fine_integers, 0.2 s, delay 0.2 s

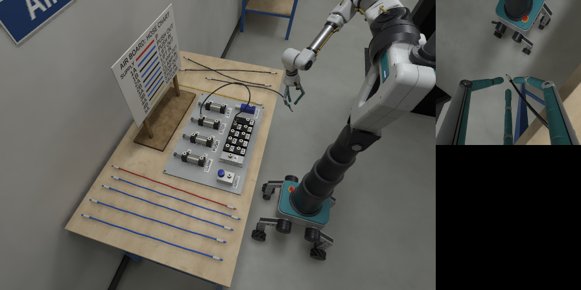R 237 -376 807, -23 1 -97, 97 0 -23, 26, tips 0 -19 200, 17 10 200, -17 9 200. Base. Camera 331 692 1841, 17 -53 -83, -95 -30 -1
23698,-37640,80657,-20962,-20982,2339,2588,0,-1944,19960,1654,1004,19976,-1678,942,19977,0,0,0

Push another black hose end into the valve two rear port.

24100,-37637,78201,-20325,-20151,3374,2408,0,-1795,19959,1499,905,19978,-1526,837,19979,-1,-10,-1
